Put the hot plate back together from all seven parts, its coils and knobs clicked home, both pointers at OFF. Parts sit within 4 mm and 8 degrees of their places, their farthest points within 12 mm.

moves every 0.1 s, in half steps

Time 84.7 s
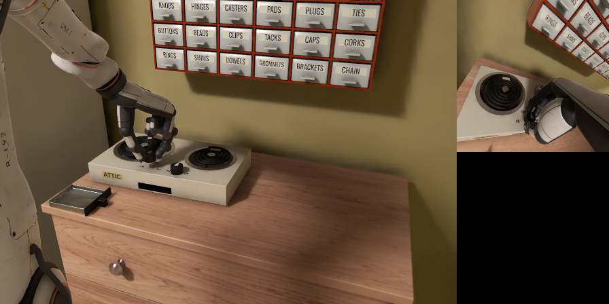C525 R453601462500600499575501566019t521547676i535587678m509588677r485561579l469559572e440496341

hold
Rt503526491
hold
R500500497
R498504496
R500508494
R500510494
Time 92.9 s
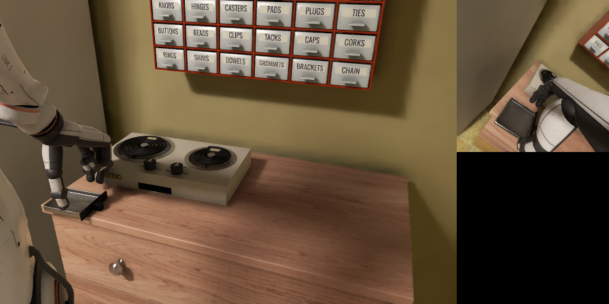C525 R418614442501600500530500595092t521510677i534623678m509623678r486558594l470556584e441494326

R503500497500500500500
hold
hold
R501514498
R501530498
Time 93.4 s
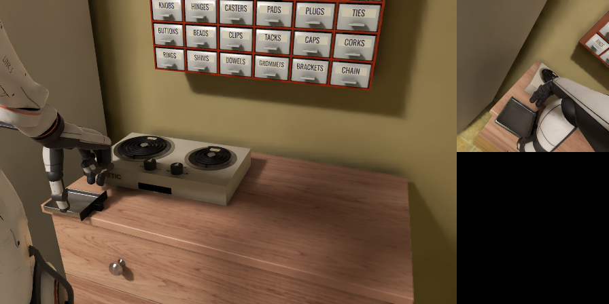C525 R418616442501600500530500595092t521510677i534623678m509623678r486558594l470556584e441494326

R501534498
R501528498
R501516498
hold
hold
hold
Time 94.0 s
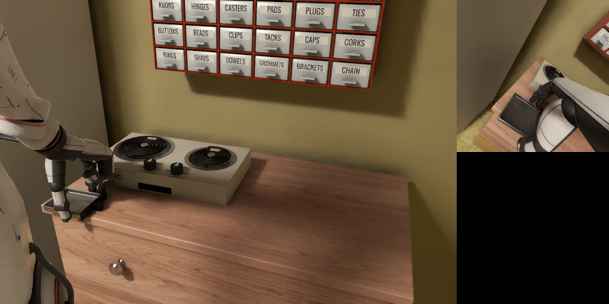C525 R418621442501600500530500595092t521510677i534623678m509623678r486558594l470556584e439494330

R501500498502500501500t500506500i500495500m500494500
Rt500512500i500490500m500489500
Rt500512500i500489500m500488500
R501498498t500499500i500501500m501500500
Rt500509499i499498499m500497499r500500498l500500499
Rt501520498i499494499m500493498r500500496l501500496
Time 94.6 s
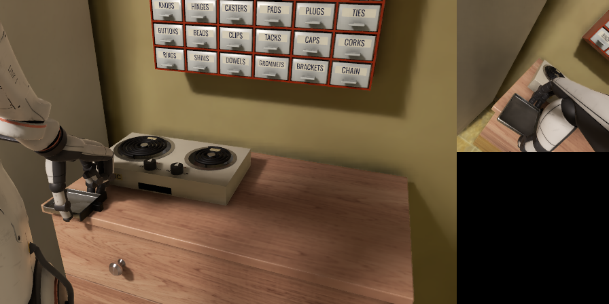C525 R418621442501600500530499595082t521514677i534618678m509618678r486558593l470556584e440494330

Rt502527497i499488499m499488498r500500496
Rt501525497r500500496l501501496
Rt501526497i499486499m500485498r500500496l501501496
Rr500501496
R501496498r500501496l500501497
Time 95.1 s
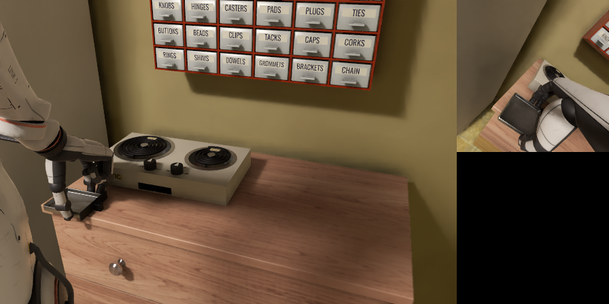C525 R418621442500600500530499595079t521516677i534617678m509617678r486558586l470557578e440494330

R504480498499504502500r500501496l500501497
R508462496500510500500
R515452494500518500500r500501496l500501497
R519454493500526500500
R525460492500534500500
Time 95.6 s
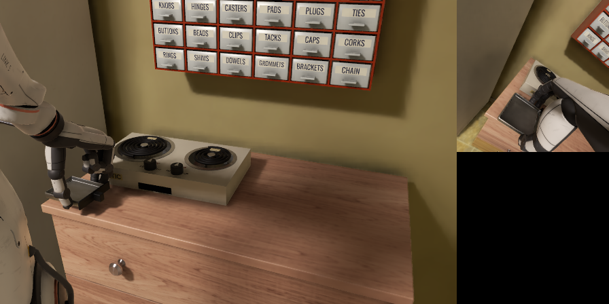C525 R420613441500600501542500591079t521516677i534617678m509617678r486559581l469558573e441494325

R526468491500538500500r499502498l500501499
R526474491498538499500
R528478492498538499500
R529484490498538499500
R529486490498540499500
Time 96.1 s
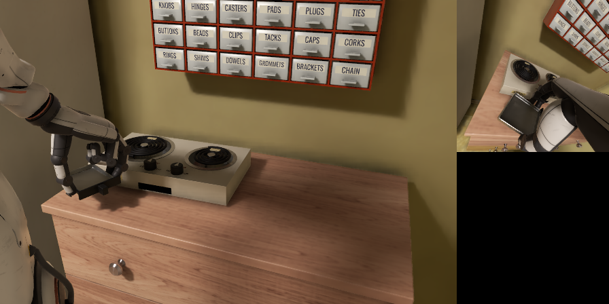C525 R427606439500600500571500570079t521516677i534617678m509617678r486561579l469559572e441494325

R528488492498540499500
R528490492498538499500
R528494492498538499500
R529496490500538500500
R528498492500538500500
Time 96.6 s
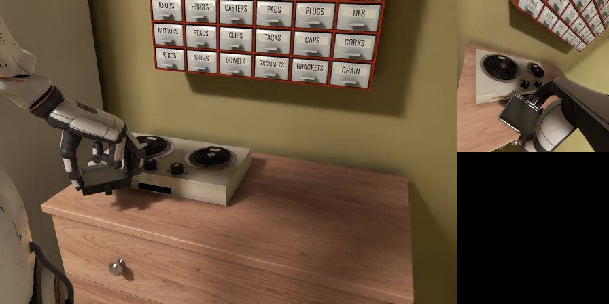C525 R434604437500600500592500540079t521516677i534617678m509617678r486561579l469559572e439494330

R529500490498538499500
R528502492498540499500
R528504492498538499500
R529506490498538499500
R529510490500538500500
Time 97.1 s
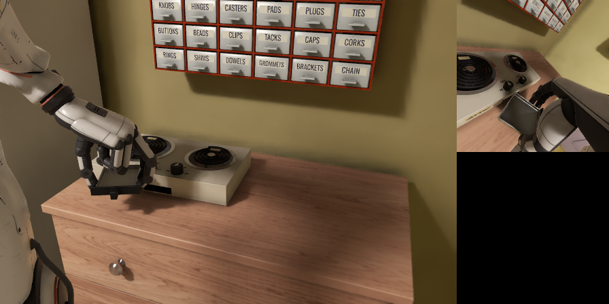C525 R442605434500600499600500504079t521516677i534617678m509617678r486561579l469559572e437495338

R528516492500536500500
R528522492498536499500
R525530492498534499500
R519534493500528500500
R514536493500518500500
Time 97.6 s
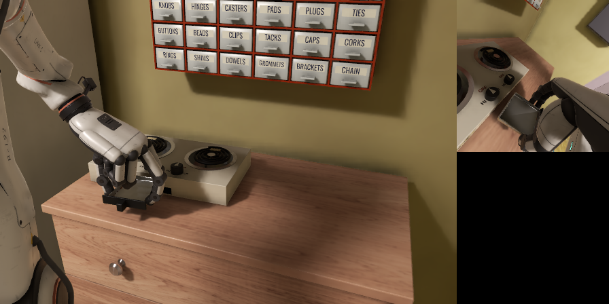C525 R448612433500600499596499472079t521516677i534617678m509617678r486561579l469559572e436498348

R508532496500510500500
R504520498
hold
hold
hold
hold
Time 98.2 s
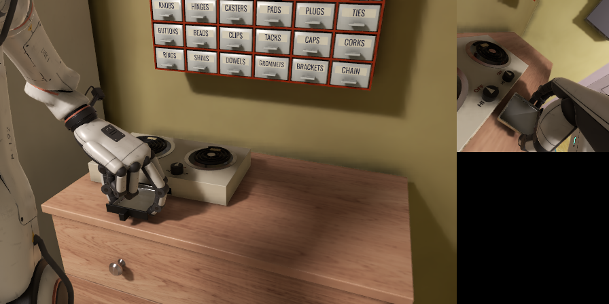C525 R449616432500600499595499468079t521516677i534617678m509617678r486561579l469559572e435499351

R500498503495500503500
R504498508488500505500
R507498514482498506500
R506498515481498505500
R504498514483500504500
